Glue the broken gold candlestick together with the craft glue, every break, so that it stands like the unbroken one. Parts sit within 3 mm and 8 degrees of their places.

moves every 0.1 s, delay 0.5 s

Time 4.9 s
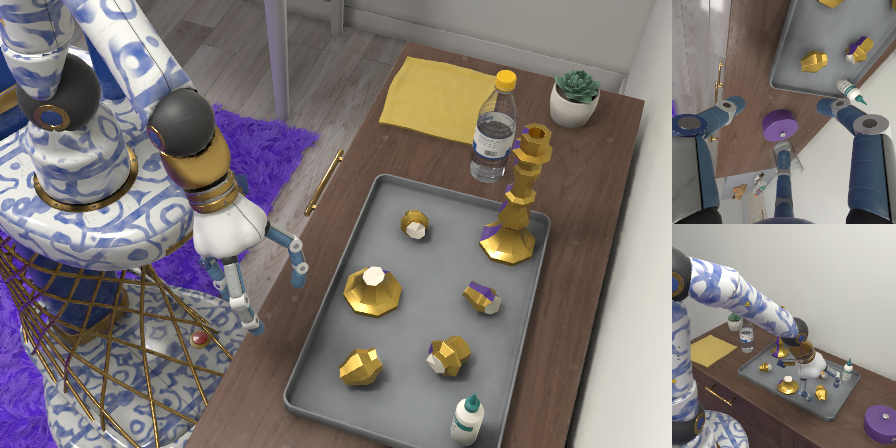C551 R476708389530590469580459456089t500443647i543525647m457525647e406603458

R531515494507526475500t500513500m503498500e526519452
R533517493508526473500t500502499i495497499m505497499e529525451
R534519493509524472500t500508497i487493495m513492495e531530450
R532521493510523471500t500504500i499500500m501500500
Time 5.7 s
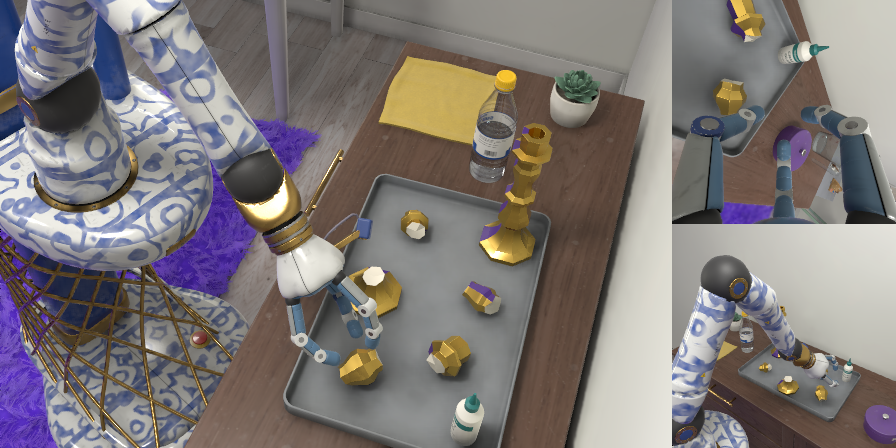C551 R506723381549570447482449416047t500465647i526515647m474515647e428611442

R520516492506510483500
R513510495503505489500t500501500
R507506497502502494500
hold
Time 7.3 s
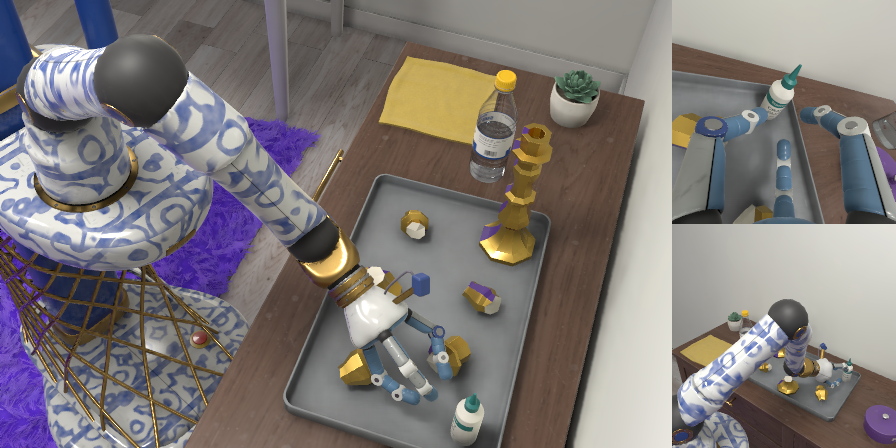C551 R530737374561548437428500431043t500470647i526515646m474515647e445637414

Rt500484500i492496500m508496500
Rt500488500i494497500m507496500
hold
Rm502499500
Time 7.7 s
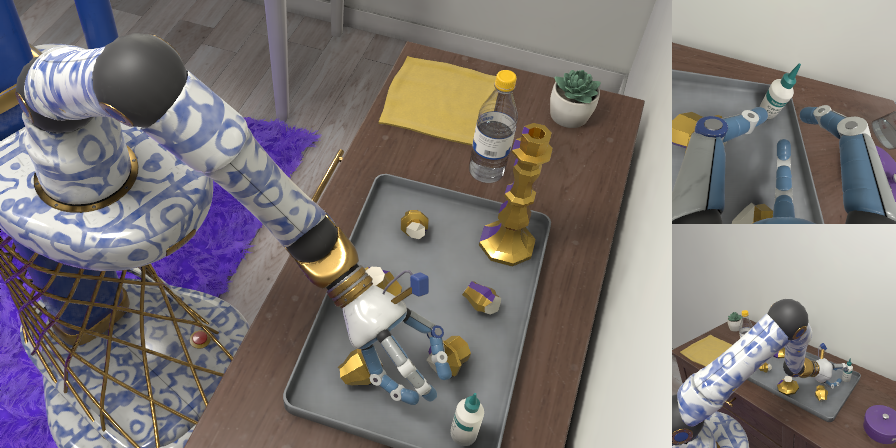C551 R529737374561548437428500431043t500470647i526515646m474515647e445636414

hold
hold
hold
R506505493
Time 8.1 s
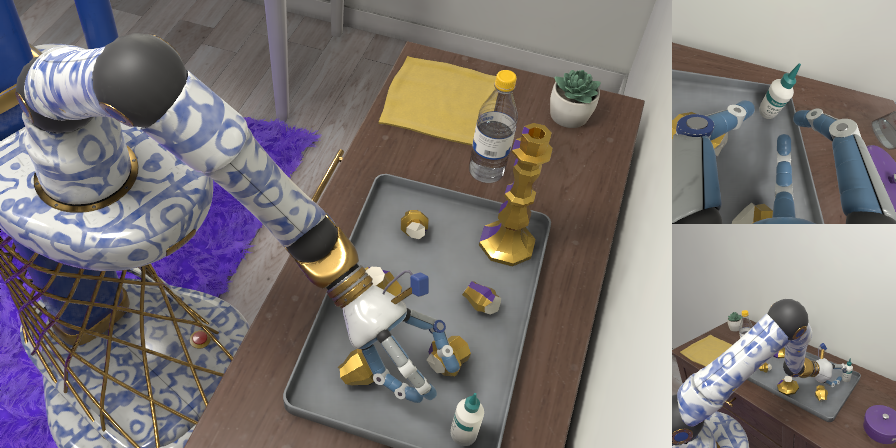C551 R529737374561548437428500431043t500454647i518511647m482511647e445636414

R513510485499500500500
R515513482
R513511485
R511509488
R509507491
R508505496
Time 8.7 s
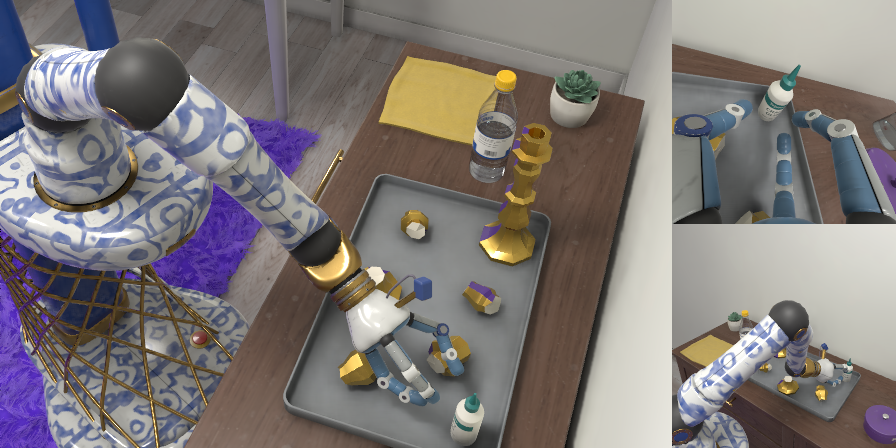C551 R531738372561548437428500431042t500452647i517510647m483510647e445637413

R506503500500500499500
hold
R500501502
hold
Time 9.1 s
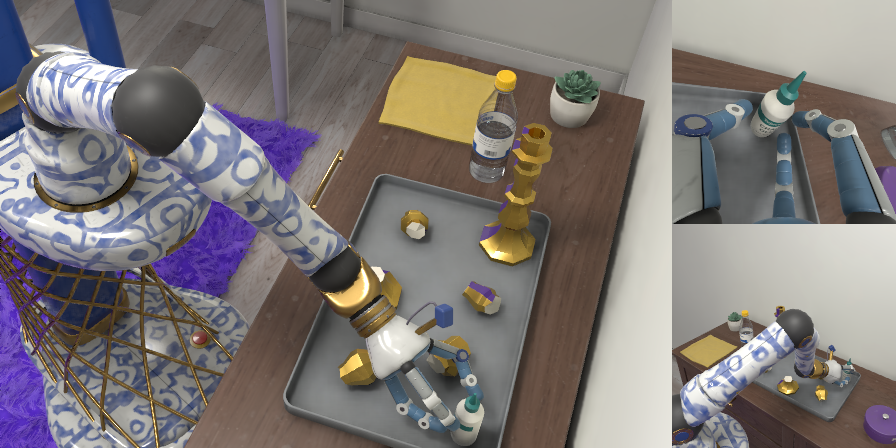C551 R537743365561547436428500431042t500452647i517510647m483510647e449644411

hold
Rt500502500
Rt500509501
Rt500508501
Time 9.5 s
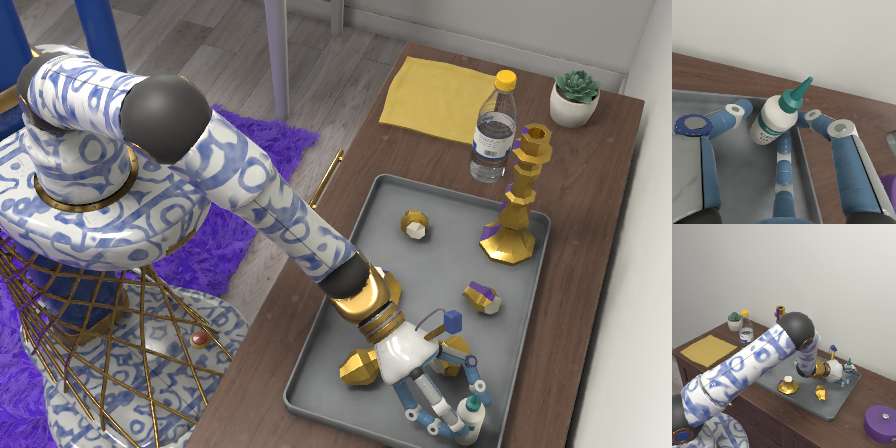C551 R540744364561547436428500431042t500452647i517510647m483510647e451647410

Rt500508501
Rt500509500
Rt500509500
Rt500510499
Rt500510499i500498500m500499500
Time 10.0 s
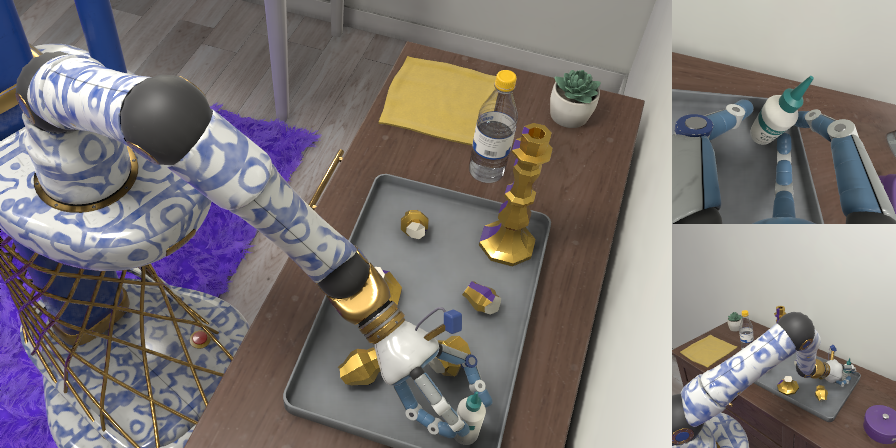C551 R540744364561547436428500431041t500454647i517510647m484510647e451647410

Rt500511498i499496499m500497499
Ri499493499m499495499
Ri498491498m499493498
Ri497490498m501492498
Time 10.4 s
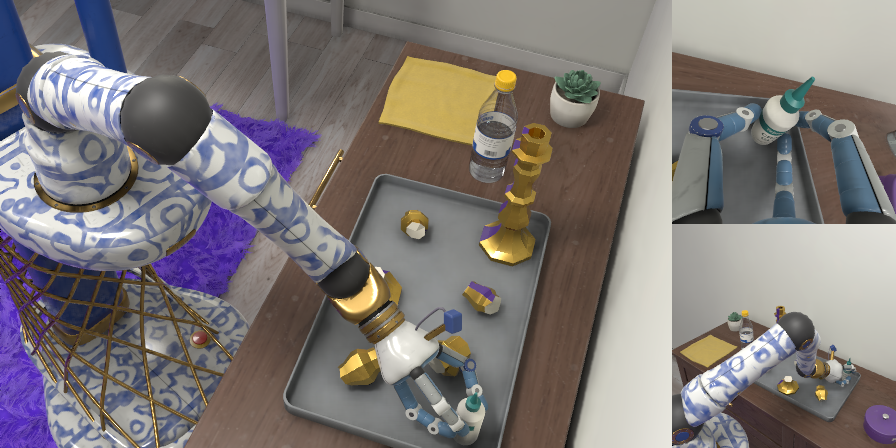C551 R540744364561547436428500431035t500463648i517511647m484510647e451647410

Ri496490497m502491498
R498498501
R497486504503500498500
R496474508507500494500
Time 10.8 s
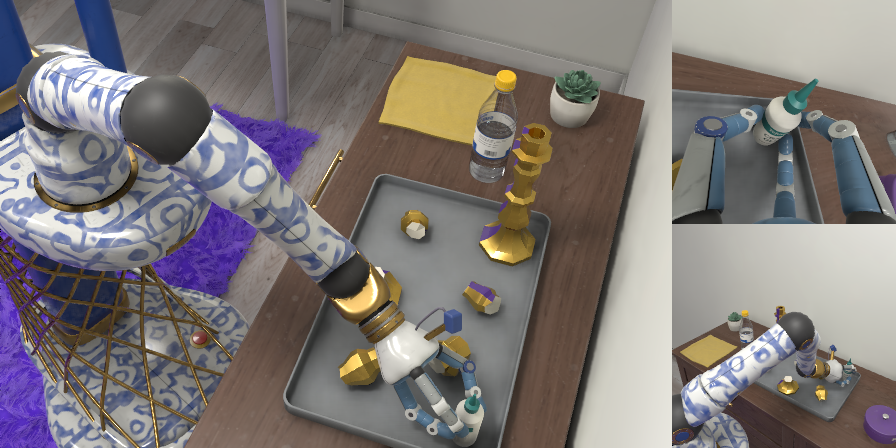C551 R540744364561547436428500431034t500466648i517512647m483512647e451647410

R493471514514500488500
R491475521521499484500
R489478524526499482500
R489480526529500481500
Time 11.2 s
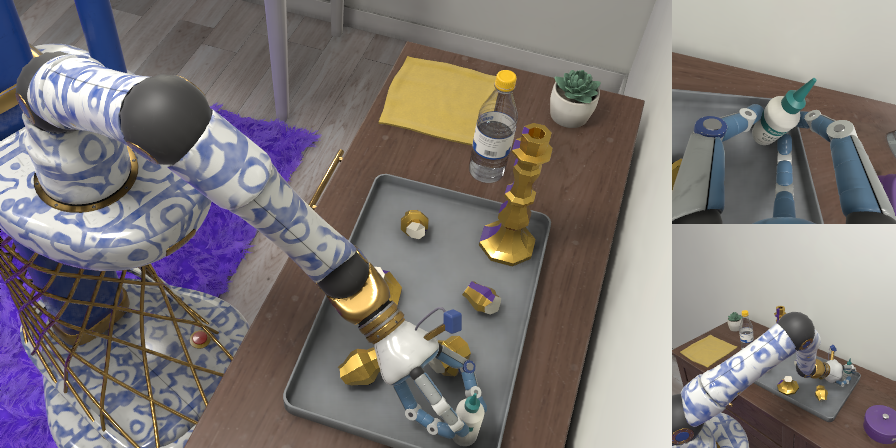C551 R540744364561547436428500431034t500465649i516510647m483511647e451647410

R489482526530500483500
R489484526531499484500
R489485526532498485500
R489486526533498487500
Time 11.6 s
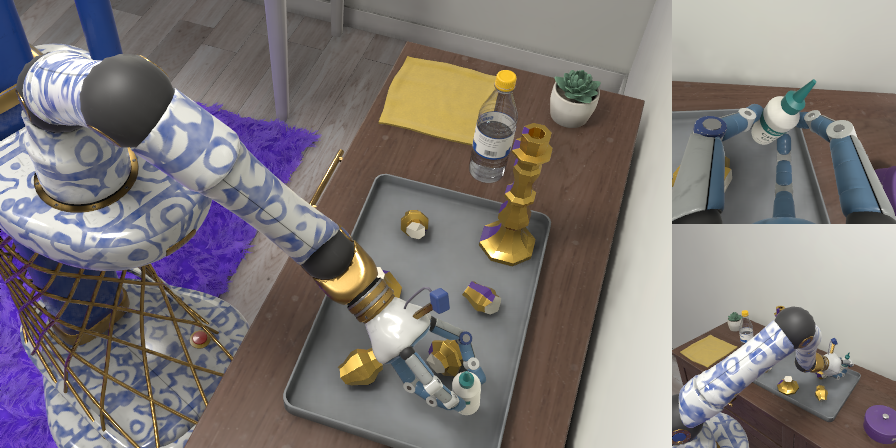C551 R538734369567548444429519432033t500464649i516510647m483510647e440638408

R490488526533498489500
R490490526534498491500
R490491526534498493500
R490493527534498494500
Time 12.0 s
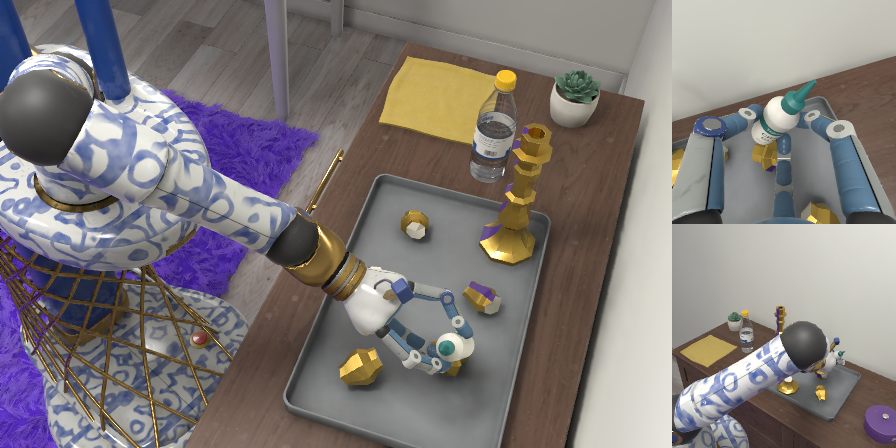C551 R534726381579549464439561449033t500464649i516510647m483510647e421638399

R490495527535497496500
R490497526535497498500
R490498527535496500500
R491500527535496502500
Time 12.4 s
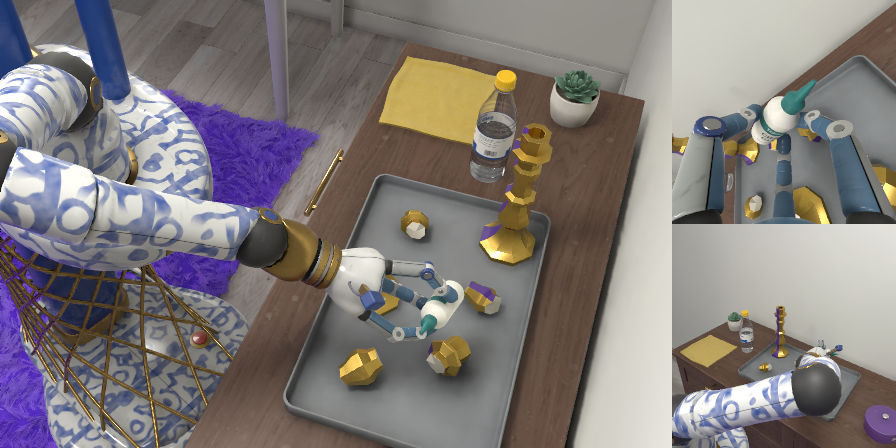C551 R530720394588547491453587489033t500465649i516510647m483510647e403648390

R491502527534495504500
R491504527534494505500
R491505527534494507500
R491507527533493509500
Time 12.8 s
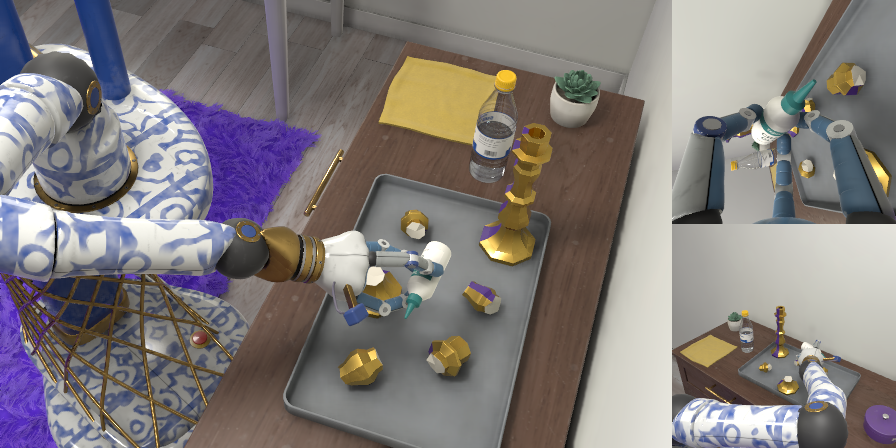C551 R527718404590542513456586527033t500464649i516510647m483510647e393661385

R491509527531493511500
R492511526529492511500e527509496
R493513520522494509500
R495514513513496506500
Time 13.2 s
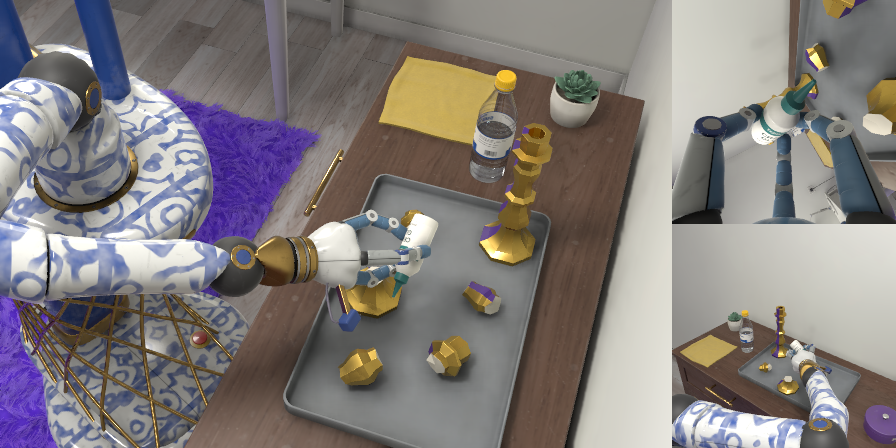C551 R523718418586532539449557565033t500464649i516510647m483510647e391668383

R497510507507497503500
R498506504
R499503503501499501500
R499501502
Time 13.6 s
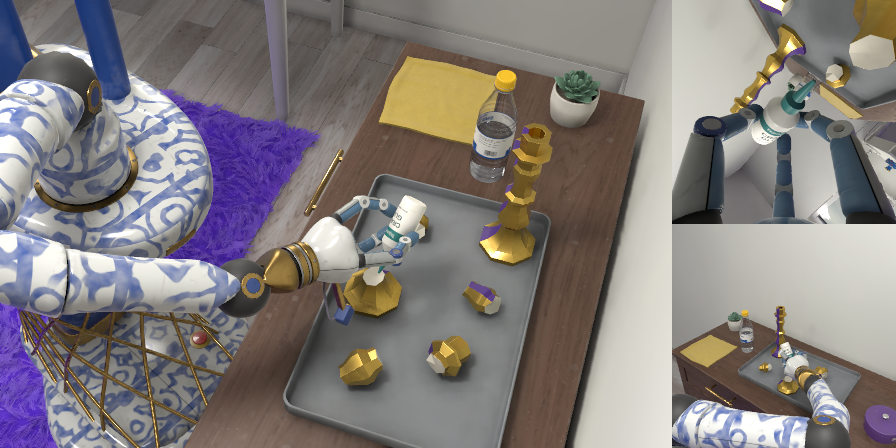C551 R519721429577521560437515576033t500464649i516510647m483510647e396670382

hold
hold
hold
R502503501
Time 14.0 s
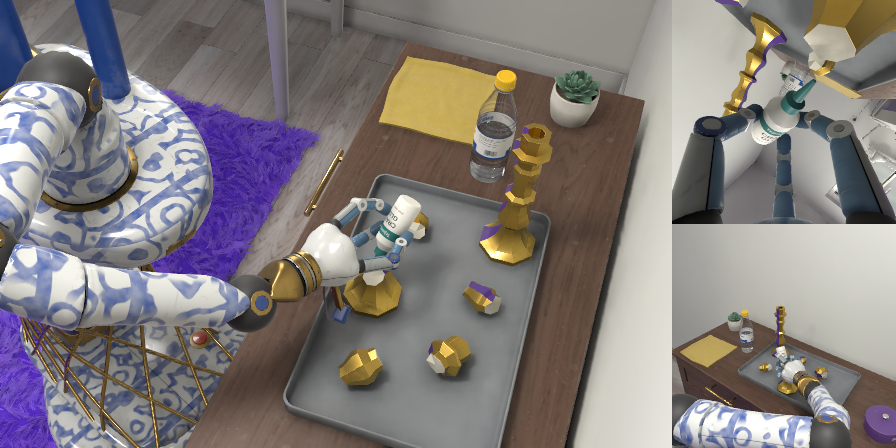C551 R518725433573517566433501574033t500464649i516510647m483510647e399673381

R505505502
R506507503
R506507503
R503507502
R500507501
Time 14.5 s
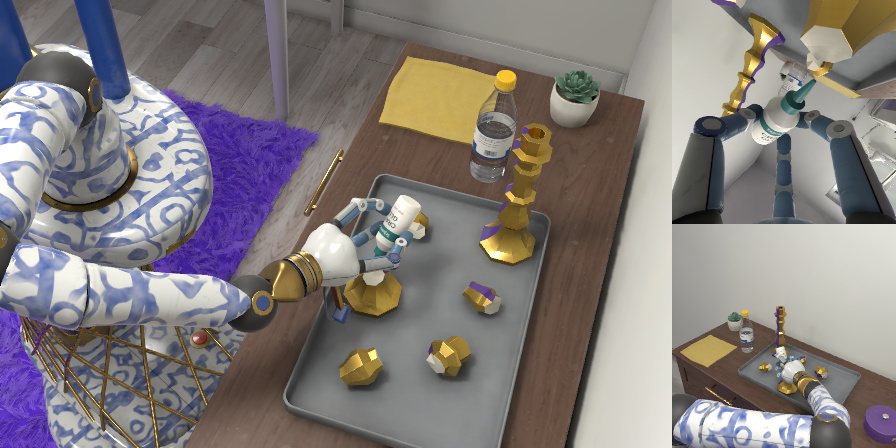C551 R518725433573518566433500574033t500464649i516510647m483510647e400673381

R499505501
R499504501
R498502503
R496501504
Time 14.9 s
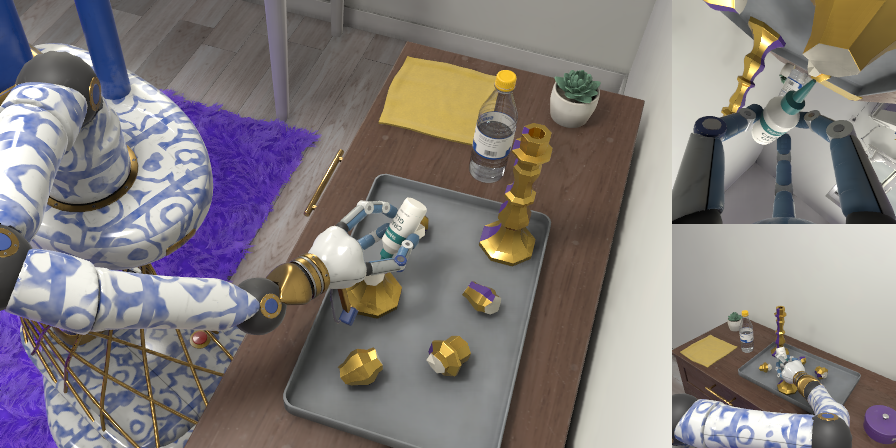C551 R520727433573518566433500574033t500464649i516510647m483510647e403675381

R495500504
R495501503
R494501502
R494502501
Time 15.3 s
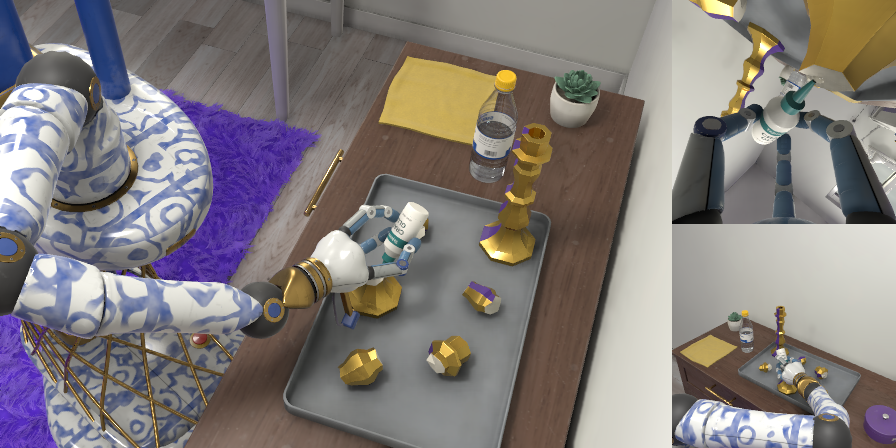C551 R521730433573518566433500574033t500464649i516510647m483510647e403677381

R495502500
R495502499
R496501497
R497501497
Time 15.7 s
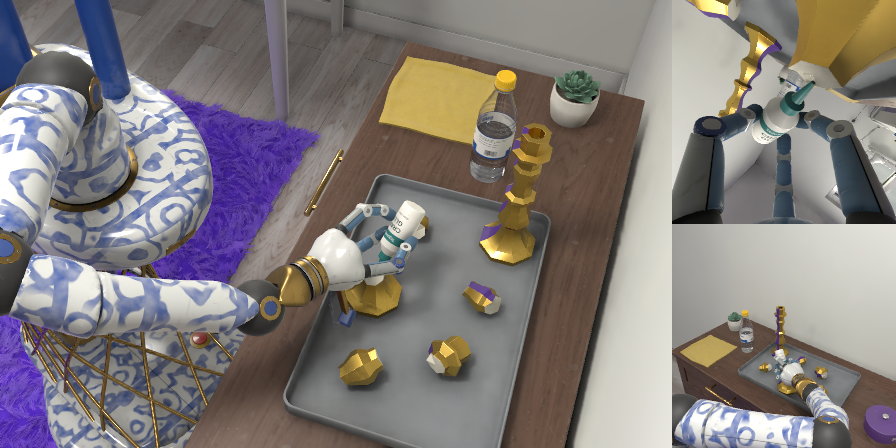C551 R520730434573518566433500574033t500464649i516510647m483510647e402677381

R498501497
R499500496
R500500496
R502501497
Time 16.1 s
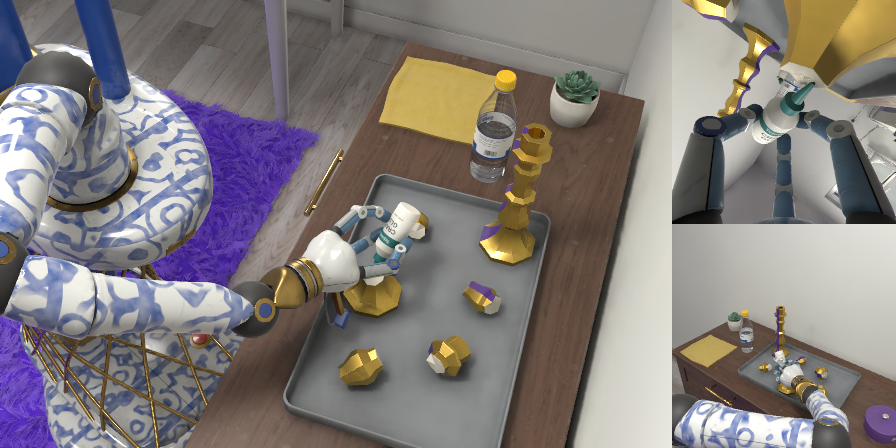C551 R518731434573518566433500574033t500464649i516510647m483510647e400677381

R503501498
R503500499
R503499501
R504499502
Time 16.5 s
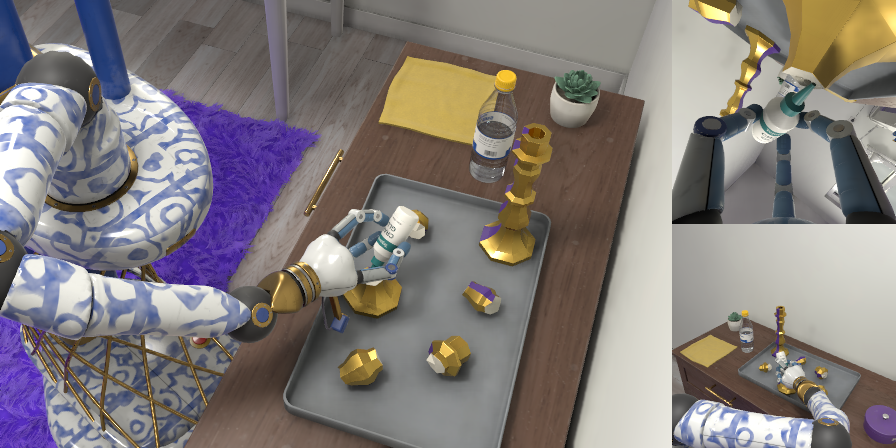C551 R517731432573518566433500574033t500464649i516510647m483510647e400676381

R504499502
R503499503
R501500505
R501501506
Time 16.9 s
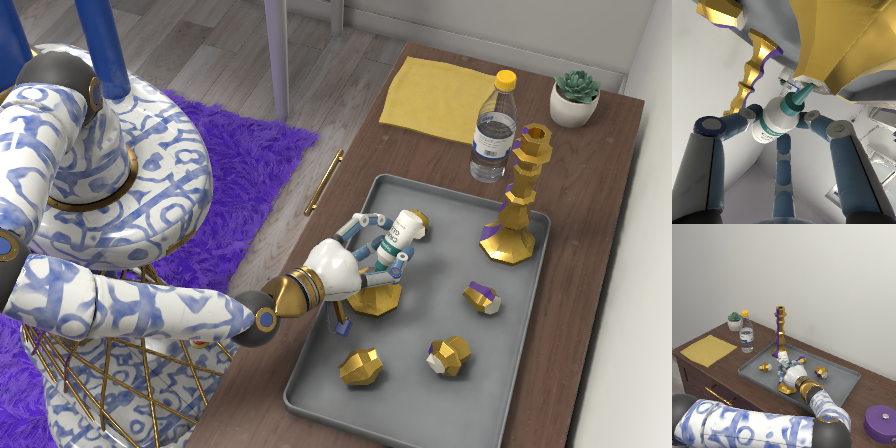C551 R519731431573518566433500574033t500464649i516510647m483510647e402676381

R500501506
R499500506
R497499505
R496499505
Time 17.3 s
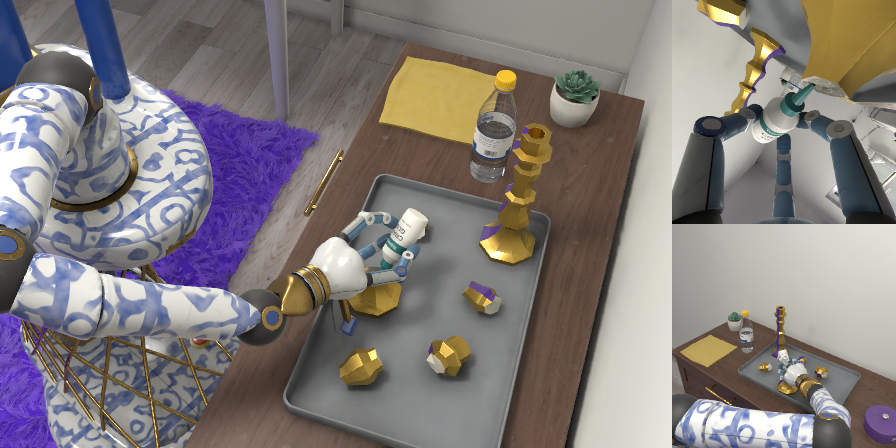C551 R520730431573518566433500574033t500464649i516510647m483510647e403676381

R495500504
R495500503
R496496502e507504500
R498490502e506501500
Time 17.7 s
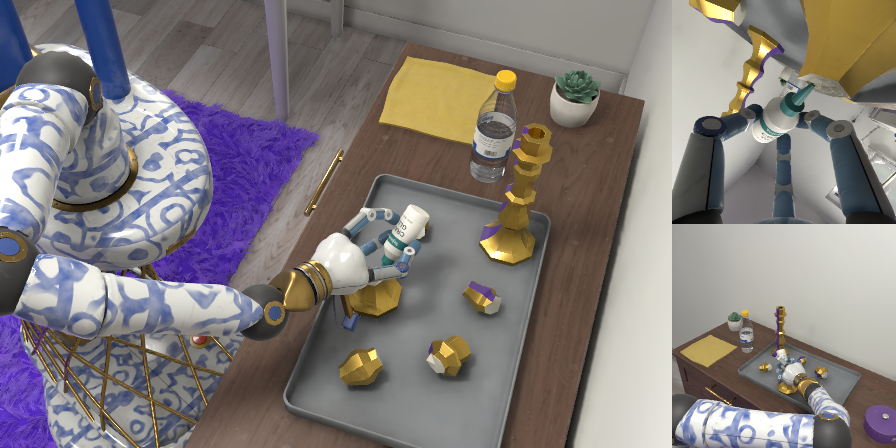C551 R521731433573518566433500574033t500464649i516510647m483509647e404677381

R499486503e509494501
R500486504e510493501
R500491503e512496501
Re511501500
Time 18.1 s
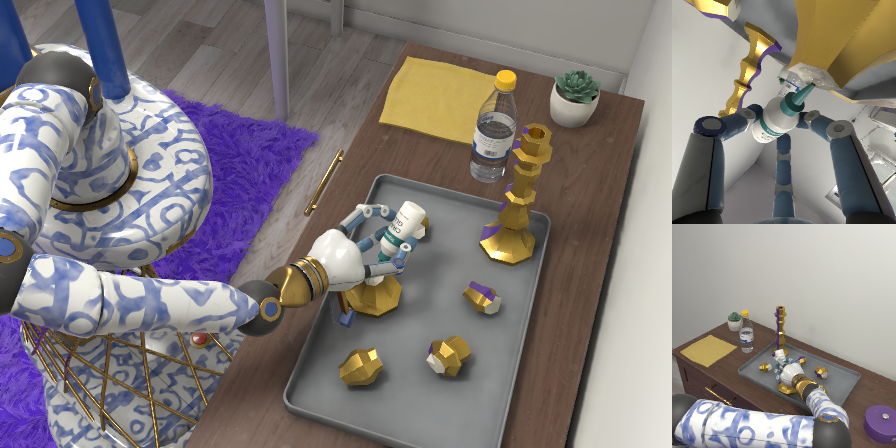C551 R519730434573518566433500574033t500464649i516510647m483509647e402677381

hold
hold
R501495490487503494500
R504490479474505489500
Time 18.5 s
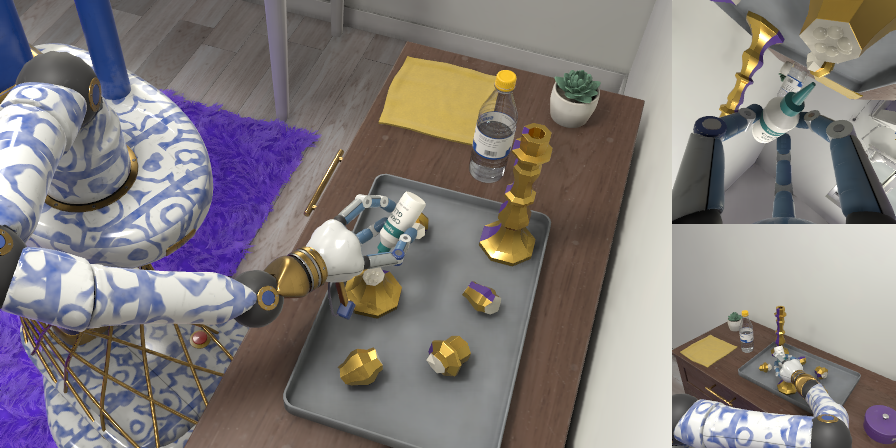C551 R519725435573518566433500574033t500464649i516510647m483509647e401674381

R505489474468505488500
R507491474467505489500
R507492474467505490500
R506493474467504492500
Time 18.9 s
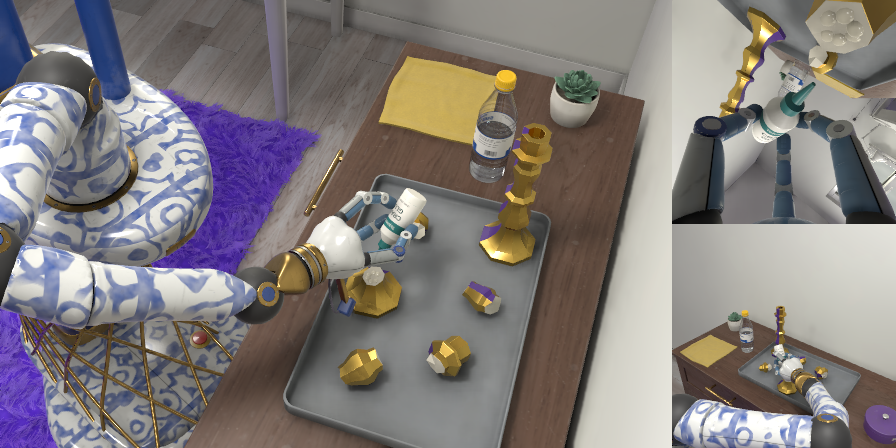C551 R520724435573518566433500574033t500464649i516510647m483509647e401674381

R506495474467503493500
R507497475466503494500
R506499474466503496500
R506500474466502498500
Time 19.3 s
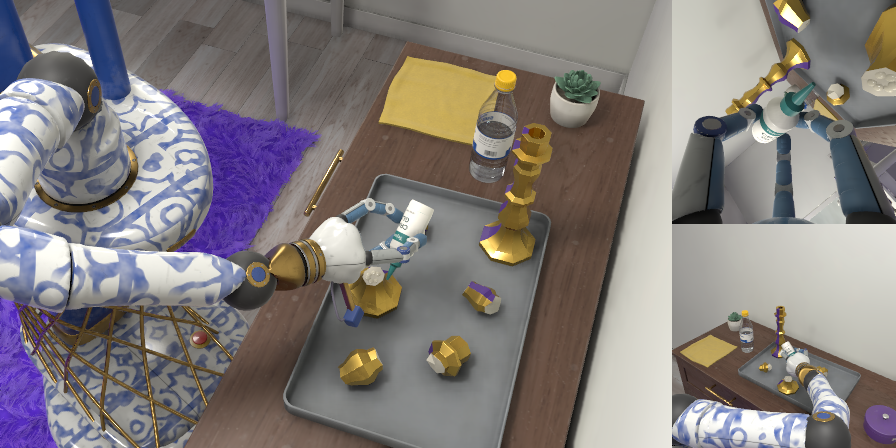C551 R523721424581530551441542569033t500464649i516510647m483509647e396667382

R507502474466501500500
R507505474466501502500
R507506474466501504500
R507508474466501505500
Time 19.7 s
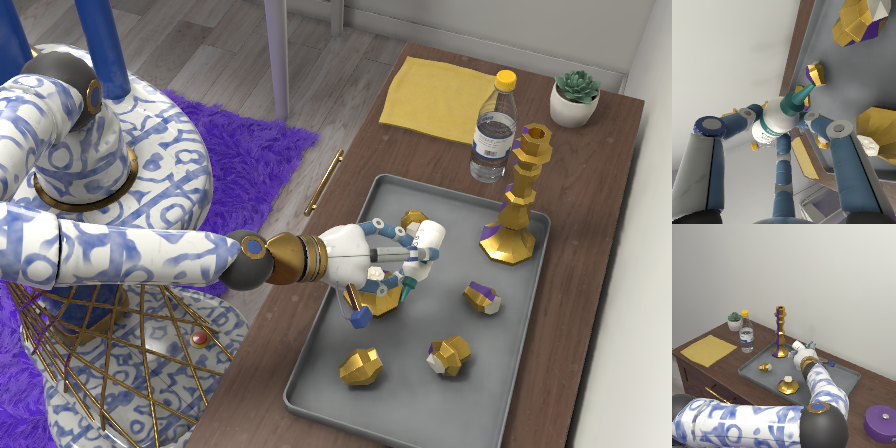C551 R526719412586541529450576542033t500464649i516510647m483510647e395660385

R508510474467501507500
R508512473467501509500
R508513473468501511500e560482529
R507514473469501513500e562488531
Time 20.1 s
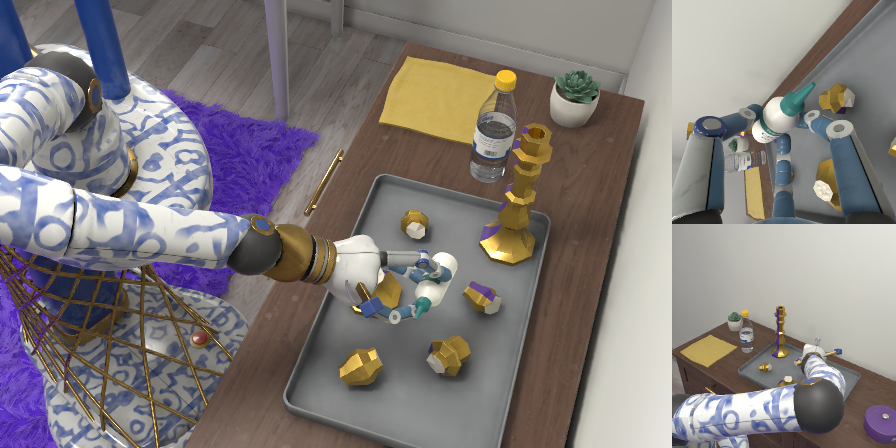C551 R529720400587549505451587500033t500464649i516510647m483510647e401649389

R507516473469501515500e562497531
R507518472470502517500e562507530
R508521473472502519500e561516528
R507522476475502519500
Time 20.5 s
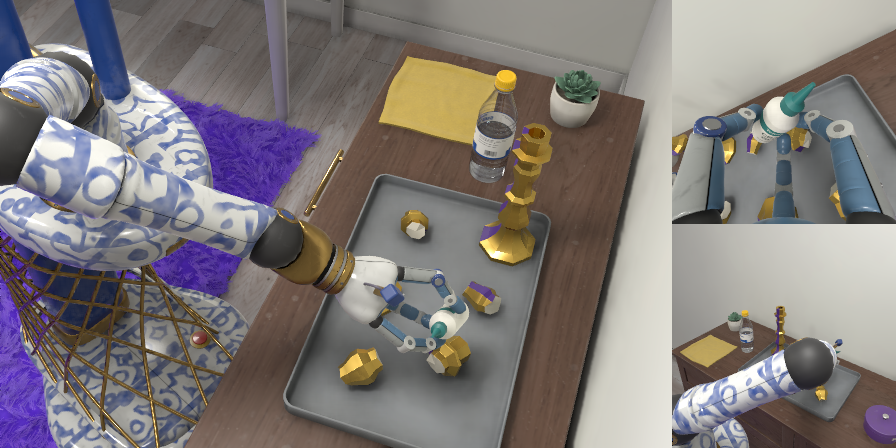C551 R533724387583553480444573460033t500464649i516510647m483509647e415638397

R504522484483502514500
R501520491490502508500
R498518496495501504500
R498516499498501502500
